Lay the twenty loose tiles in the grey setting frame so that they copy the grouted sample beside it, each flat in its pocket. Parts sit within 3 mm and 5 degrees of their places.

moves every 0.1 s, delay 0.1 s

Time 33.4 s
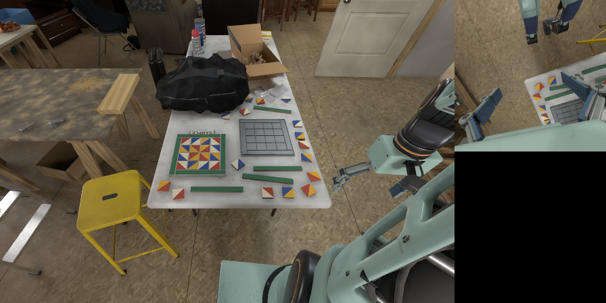C550 R591618312500600500400500509138e544498258

hold
B502498500
B509493500
B518485500
B526478500
B533472500
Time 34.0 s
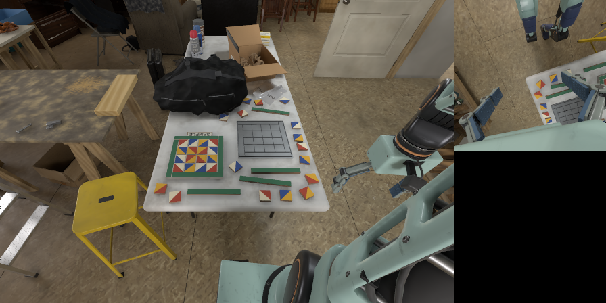C550 R592618312500600501400500509138e543498256

B537469500
B539467500
B539467500
B537469500
B533473500
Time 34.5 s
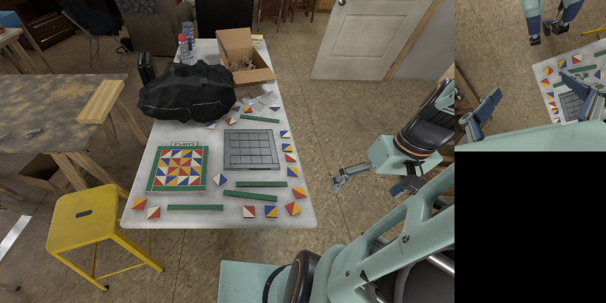C550 R591618312500600500400500509138e542498256

B526478500
B519485500
B510492500
hold
hold
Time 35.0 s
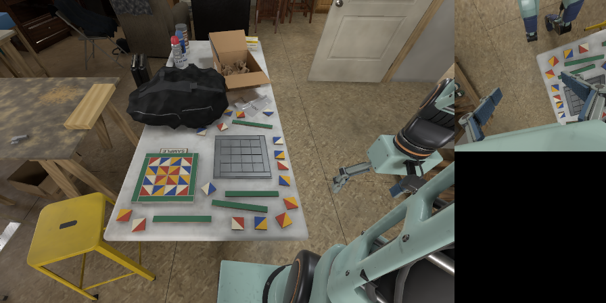C550 R591618312500600500400500509138e544498257

hold
hold
hold
R498503502
R496509505500499500460
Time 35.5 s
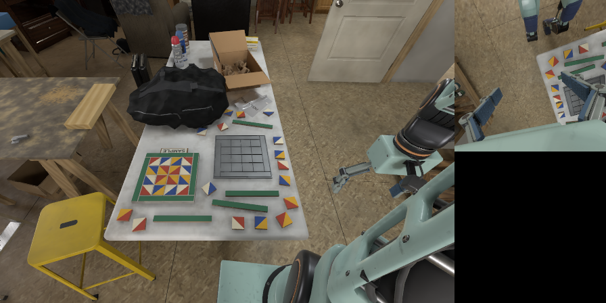C550 R591618312500600500400500509138e544498258

R491522512500497500460
R486535518500495500460
R483548522500494500460
R481556524500494500460
R480561525500494500462
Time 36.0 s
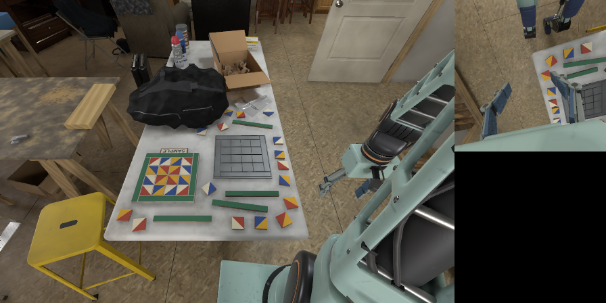C550 R585636320500600500400500501092e548500271

R480562526501494500500
R481561526501494500500
R480561526501493500500
R480559525501493500500
R481555523502494500500
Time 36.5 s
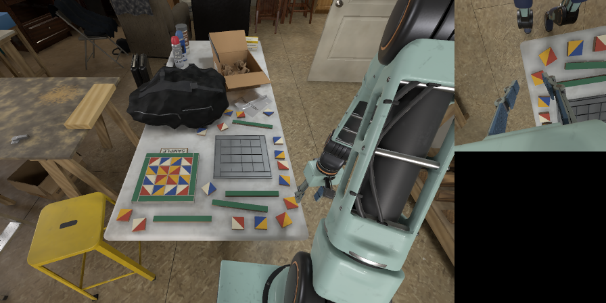C550 R575666333500600499400499491061e556517303

R486543519502496500500
R490529514501497500500
R495515508
R498506503
hold
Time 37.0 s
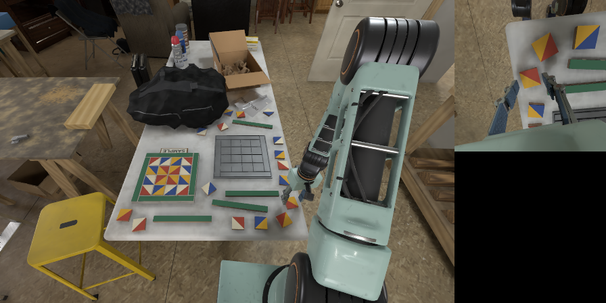C550 R568687341500600499401500483061e558533319

hold
hold
R500506500500499500500
R500512499
R500512499
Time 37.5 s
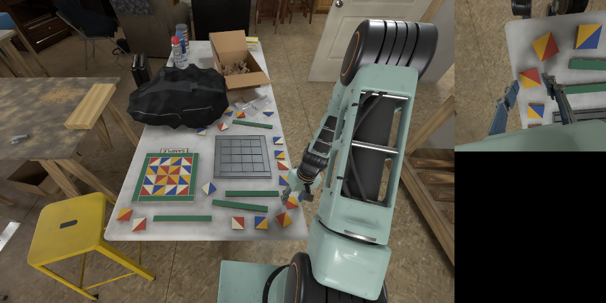C550 R568689342500600500402500483061e558534320

R500507500
R500503500
hold
hold
R500500500500500500483
hold
